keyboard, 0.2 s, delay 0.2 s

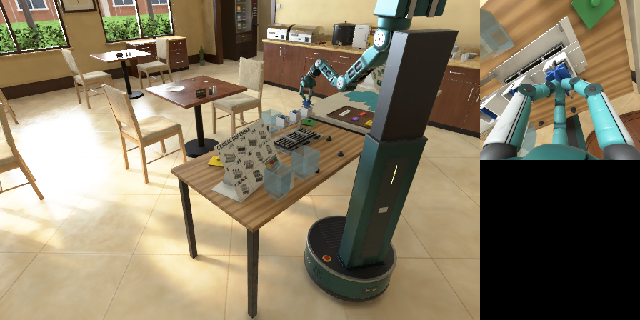R 437 618 1827, 3 100 2, 95 -2 -30, 0, tips 0 -7 151, 9 5 152, -6 3 152. Base. Camera 1613, -1 51 86, 100 2 0

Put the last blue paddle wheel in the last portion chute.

> f4 z3
